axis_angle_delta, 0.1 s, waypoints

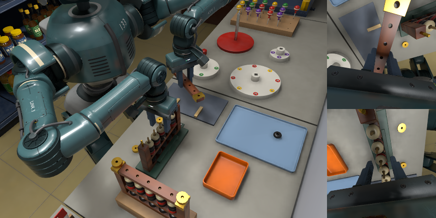R 351 -46 131, 0 1 -100, -98 -17 0, 42. L 305 136 157, 0 0 -100, -39 -92 0, 25. Base. Camera 743 -386 744, -51 47 -72, 74 67 -8

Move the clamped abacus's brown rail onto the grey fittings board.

right position: 0.0 0.0 -3.6; rotation: -0.06 -0.86 0.51 0.7
left position: -0.1 0.5 -2.3; rotation: 0.09 -0.03 1.00 3.0; gripper: 1.2
base: 0.0 0.0 0.0
